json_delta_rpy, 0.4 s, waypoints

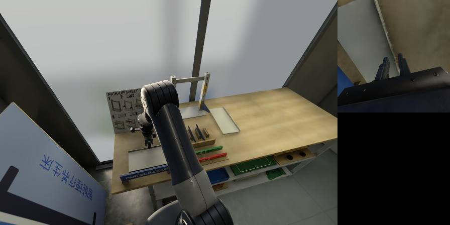R 541 73 44, 0 1 -100, 99 -11 0, 24. Base. Camera 21 126 783, 70 -25 -67, -33 -94 0

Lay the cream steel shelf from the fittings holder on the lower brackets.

{"arm": {"position": {"x": -0.3, "y": -0.3, "z": -27.6}, "rotation": {"roll": 0.0, "pitch": -0.2, "yaw": 0.0}}}
